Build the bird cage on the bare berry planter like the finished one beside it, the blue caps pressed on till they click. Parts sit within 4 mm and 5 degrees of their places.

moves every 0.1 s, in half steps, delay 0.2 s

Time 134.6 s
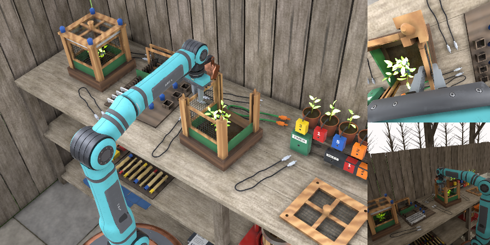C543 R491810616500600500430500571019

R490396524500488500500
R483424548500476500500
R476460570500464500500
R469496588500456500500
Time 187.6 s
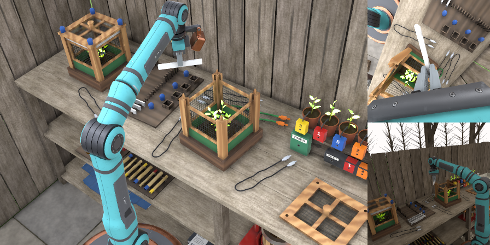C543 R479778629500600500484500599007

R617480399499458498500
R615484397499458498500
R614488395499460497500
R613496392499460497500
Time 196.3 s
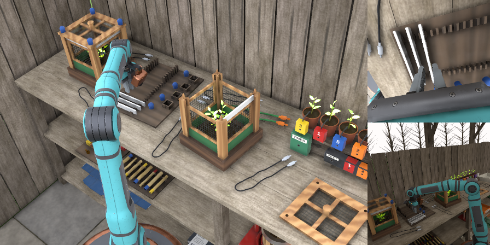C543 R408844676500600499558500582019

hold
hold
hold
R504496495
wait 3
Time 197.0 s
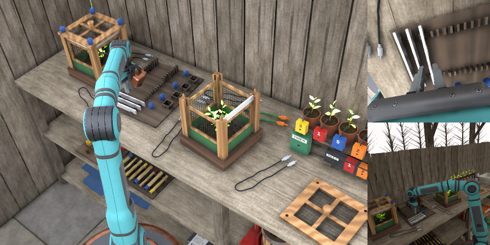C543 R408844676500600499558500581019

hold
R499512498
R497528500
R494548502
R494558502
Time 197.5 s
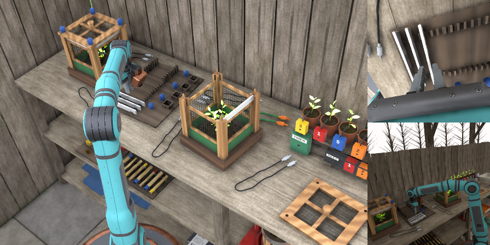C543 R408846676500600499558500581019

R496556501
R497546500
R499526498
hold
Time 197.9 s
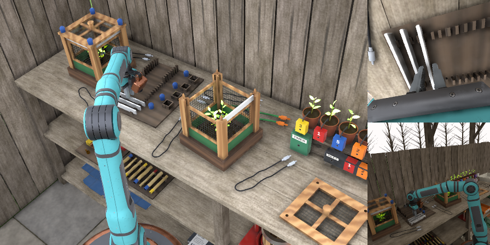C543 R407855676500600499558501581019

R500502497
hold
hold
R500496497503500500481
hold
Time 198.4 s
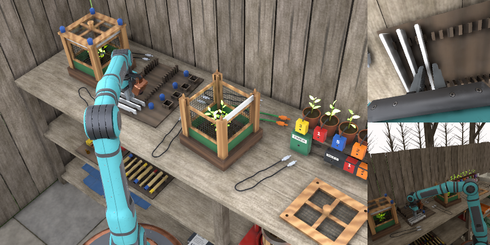C543 R407857676500600499558500581019

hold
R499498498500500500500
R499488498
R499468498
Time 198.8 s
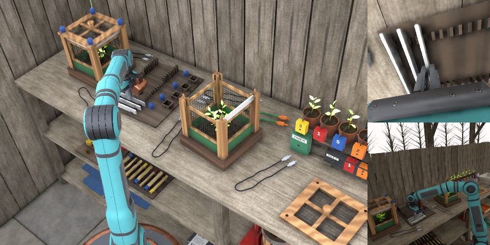C543 R407857676500600500558500581007

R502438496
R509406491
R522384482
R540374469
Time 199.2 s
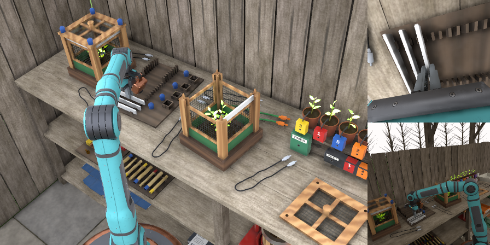C543 R407852676500600500558500581007

R558378454500502500500
R576388441
R588402434
R596412428500502500500
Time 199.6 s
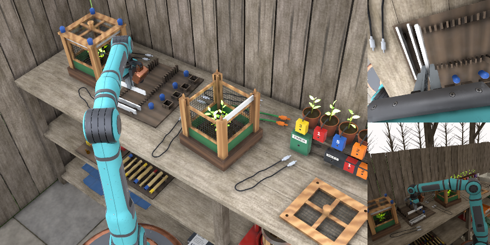C543 R414833672500600500558500581007

R601420424
R604426419499504498500
R606428418
R606430417
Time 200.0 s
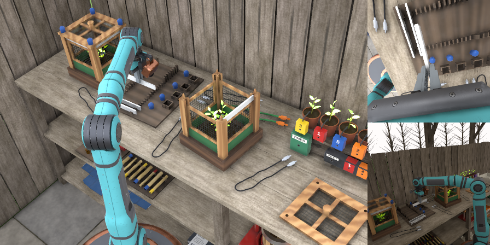C543 R429819661499600500559500581007

R603430418
R603428418500502500500
R602426416
R602426416500500500500
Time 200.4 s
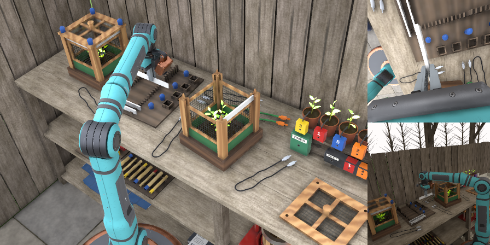C543 R445808648500600500560500580007

R600424414
R599424415499498498500
R601424418499496498500
R603424425
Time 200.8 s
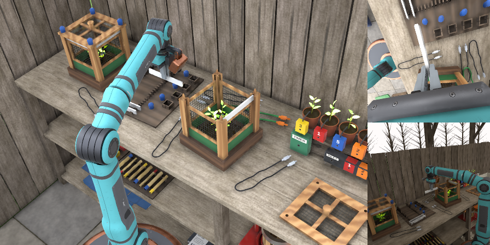C543 R461797636499600500560500580007

R610426433
R616426442499502498500
R623430455499506498500
R628434465499510498500
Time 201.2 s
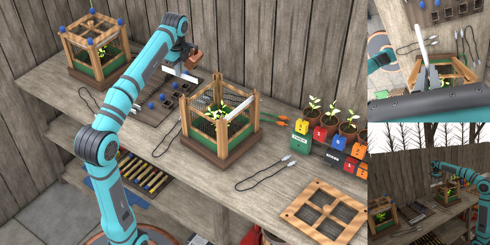C543 R478785624499600500559500581007

R635440477499512498500
R639444487499512498500
R642450495499512498500
R642462499500514500500
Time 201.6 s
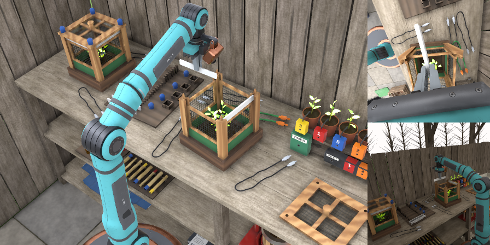C543 R498775619499600500563500578007

R636490502502514499500
R625528502501512499500
R595566502500510497500
R557594501
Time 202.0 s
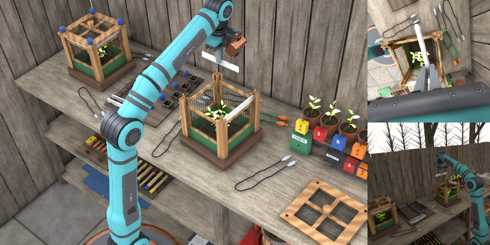C543 R520770619499600500568500573007

R524598499
R506586500
R500568500500500500500
R497554500
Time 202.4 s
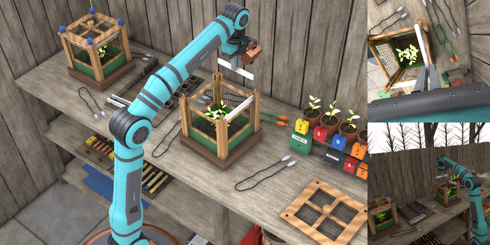C543 R530784619500600500571500571007

R497538500
R499522499
R499508499
hold
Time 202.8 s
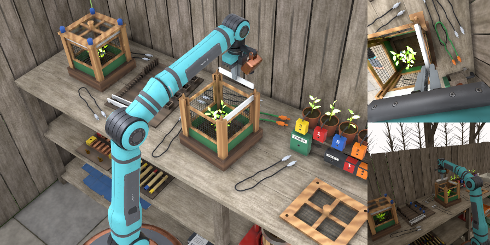C543 R530793619500600500571500571007

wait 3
R497498500
R494498500
hold
hold
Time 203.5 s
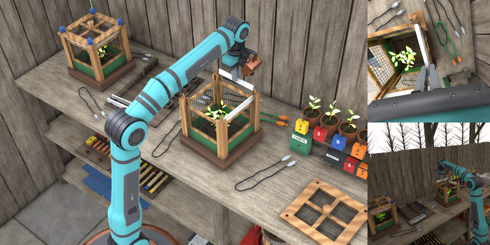C543 R530793619500600500571500571007

R497498500
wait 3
R497500500
R497504500
R497508500
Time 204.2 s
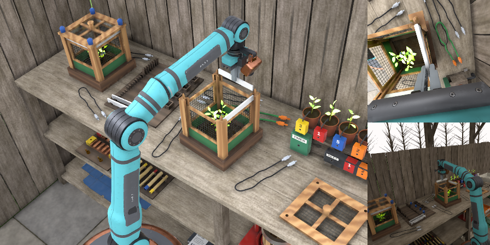C543 R530794619500600500571500571007

R499510499
R499512499
R499512499
R497512497
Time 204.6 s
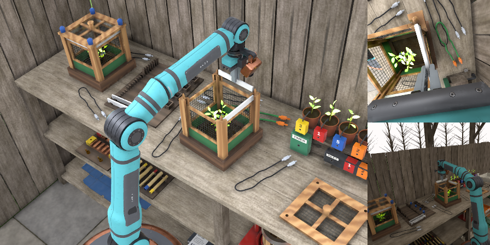C543 R530795619500600500571500571007

R497512497
R497514497
R497514500
R497514500
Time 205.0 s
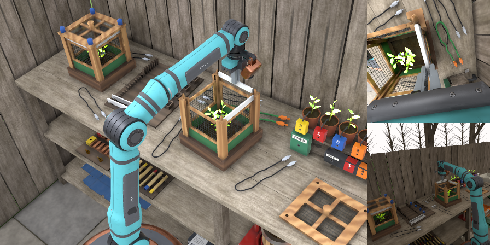C543 R530798619500600500571500571007

R497512500
R499512499
R499512499
R499512499
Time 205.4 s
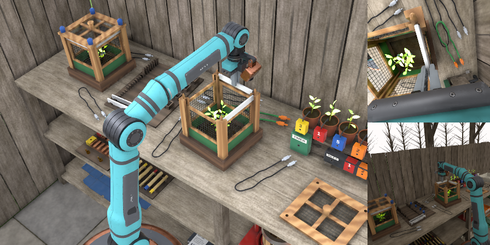C543 R530800619500600500571500571007

hold
hold
hold
R499500499500500500512
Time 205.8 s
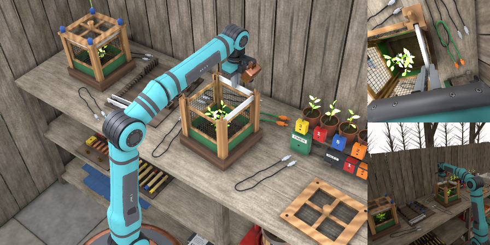C543 R530802619500600500571500571007

hold
hold
hold
R497488500
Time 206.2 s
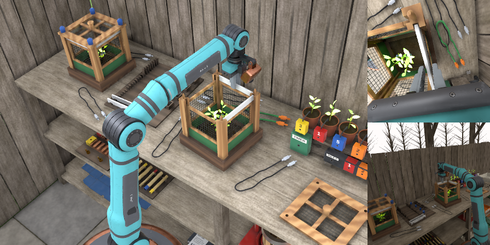C543 R530802619500600500571500571019

R497472500
R494446500
R490416499
R472400503
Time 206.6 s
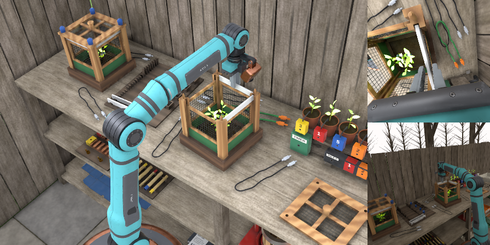C543 R530799619500600500571500571019

R435412509500496500500
R400442516500494500500
R374480518500492500500
R363510520
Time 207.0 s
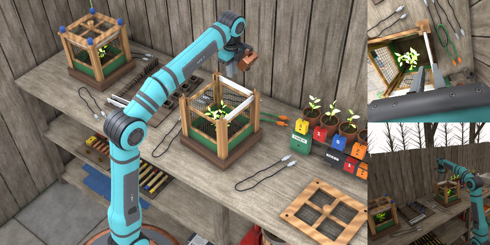C543 R522786621500600500570500572019

R362534521501494501500
R363546521501494501500
R366554523501494501500
R367558524500494500500
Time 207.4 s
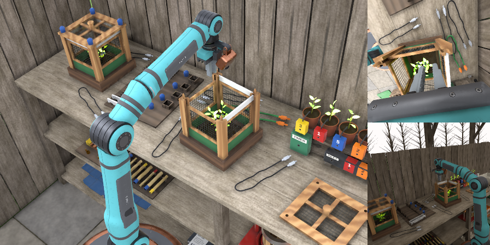C543 R503788624500600500568500574019

R371564527500494500500
R374568529
R377572532501496502500
R382576535
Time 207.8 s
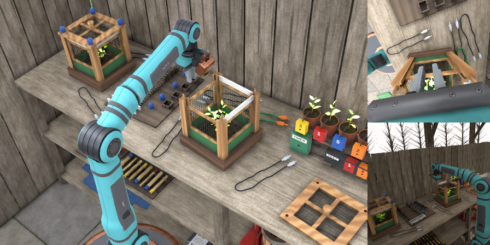C543 R480799628501600499565500576019

R386580539501500502500
R391584542501502502500
R395588546501504502500
R398590550
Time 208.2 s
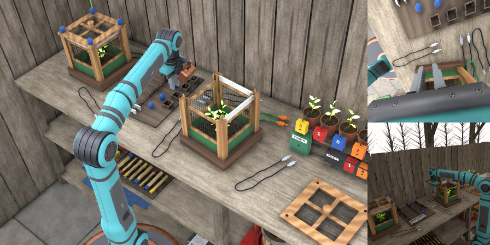C543 R464810634500600500564500576019

R398588553501504502500
R397582558
R391574561500500500500
R388564564500496500500
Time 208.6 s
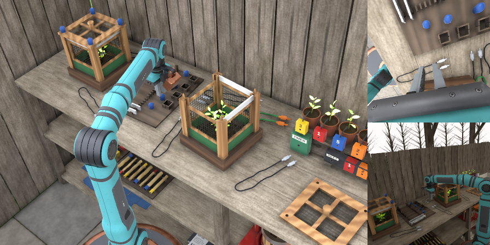C543 R448825642500600500566500575019

R384556568500494500500
R383548570501492502500
R382540575501492502500
R383532572501492502500
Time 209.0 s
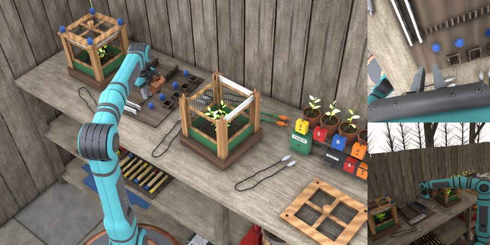C543 R428836654501600499564500577019

R388528571501492502500
R399526563501492502500
R421522549501492502500
R447518533501492502500
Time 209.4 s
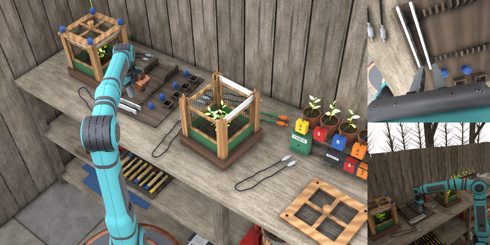C543 R410842665501600500561500579019

hold
hold
hold
hold
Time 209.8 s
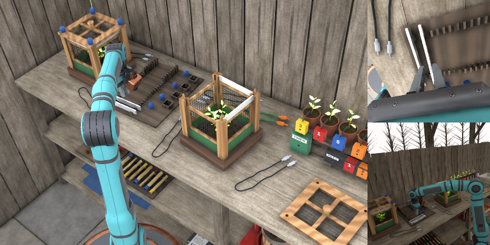C543 R403845669500600500558500581019

hold
hold
hold
R502498496
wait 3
R499512498
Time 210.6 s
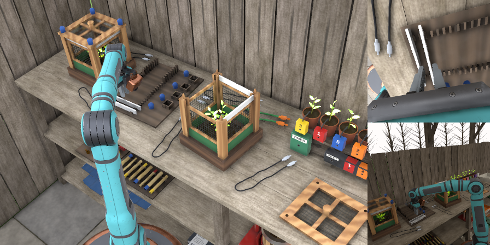C543 R403845669500600500558500581019

R497528500
R496548501
R494556502
R496552501
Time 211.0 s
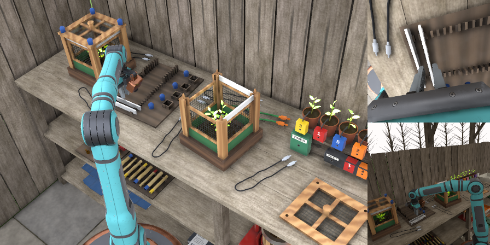C543 R403848669500600500558500581019

R497544500
R499526498
hold
hold
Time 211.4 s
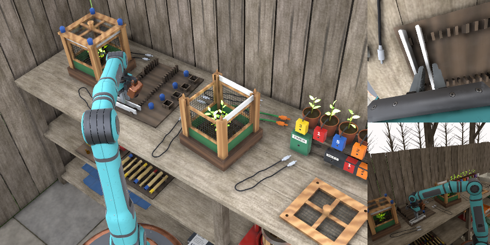C543 R403856670500600500558500582019

hold
R500498497
hold
R500498497500500500481
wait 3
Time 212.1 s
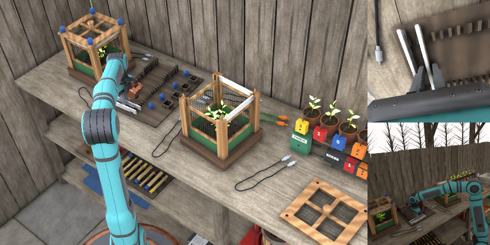C543 R403857670500600500558500581019

R500486497
R500468497
R500438497
R505408497
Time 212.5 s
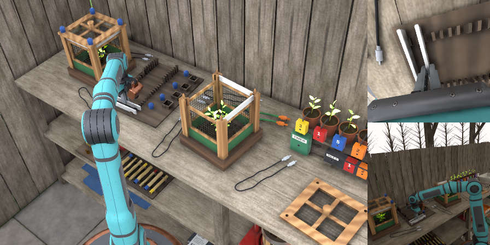C543 R403856670500600500558500581007

R519386492500496500500
R540378481500488500500
R567384470500478500500
R591398462500468500500
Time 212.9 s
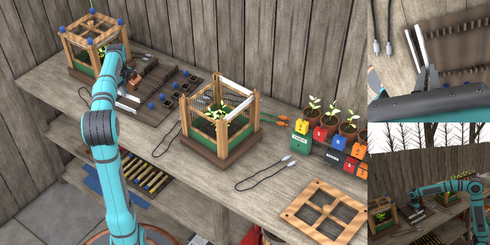C543 R405840669500600500556500583007

R607414456500464500500
R617426451500460500500
R620432450500460500500
R622432448499458498500
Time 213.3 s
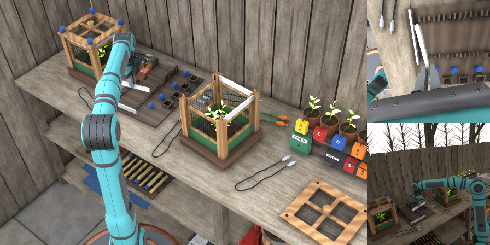C543 R420826663499600500540500591007

R621430446499458498500
R617428447501456497500
R615426447501454498500
R612422447500452498500
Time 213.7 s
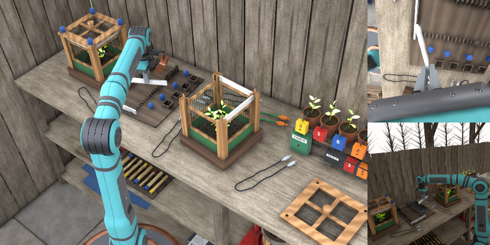C543 R439815655499600500518500598007

R610418444500450498500
R609416442500452500500
R607414440500452500500
R606414439500454500500
